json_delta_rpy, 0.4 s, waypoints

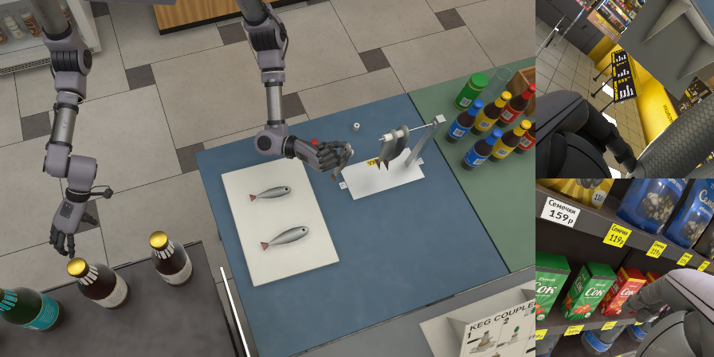R 525 -173 45, 21 -1 -98, 89 -40 20, 96, tips 15 -12 123, 26 105 124, 5 106 125, -16 106 122, -40 102 103. L 293 577 227, -31 93 19, -94 -28 -18, 8, tips 14 -27 124, 21 -56 126, 5 -45 63, -12 -43 56, -28 -40 51. Base. Camera 913 346 1340, -42 1 -91, -4 100 3

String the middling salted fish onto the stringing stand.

{"right": {"position": {"x": -0.1, "y": 0.0, "z": -0.1}, "thumb": {"thumb_x": -0.1, "thumb_y": 0.0, "thumb_z": 0.0}}, "left": {"position": {"x": 3.9, "y": 50.7, "z": 41.7}, "rotation": {"roll": 20.3, "pitch": 6.5, "yaw": 2.0}, "grip": 0.00, "thumb": {"thumb_x": 2.2, "thumb_y": -10.9, "thumb_z": -2.8}, "index": {"index_x": -1.1, "index_y": 11.8, "index_z": -5.2}, "middle": {"middle_x": 0.0, "middle_y": 0.8, "middle_z": 0.8}, "ring": {"ring_x": 0.2, "ring_y": 0.8, "ring_z": 0.6}, "little": {"little_x": 0.3, "little_y": 0.3, "little_z": 0.1}}, "base": {"forward": 0.0, "left": 0.1, "turn_left": 0.0}}
